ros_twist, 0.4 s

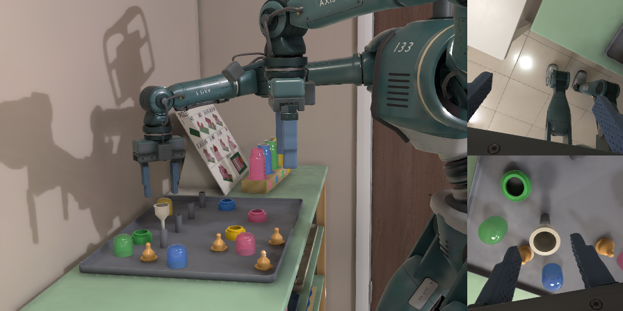R 620 -129 141, 0 0 -100, -91 -43 0, 54. L 367 274 294, 0 0 -100, 0 -100 0, 110. Base. Camera 452 1205 468, 0 -98 -19, -100 1 -3

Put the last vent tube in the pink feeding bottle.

right_twist: {linear: {x: 0.007, y: 0.020, z: -0.015}, angular: {x: 0.00, y: 0.00, z: 0.00}}
right_gripper: {position: 0.054}
left_twist: {linear: {x: 0.000, y: 0.000, z: 0.000}, angular: {x: 0.00, y: 0.00, z: 0.00}}
left_gripper: {position: 0.110}
cmd_vel: {linear: {x: 0.000, y: 0.000}, angular: {z: 0.000}}
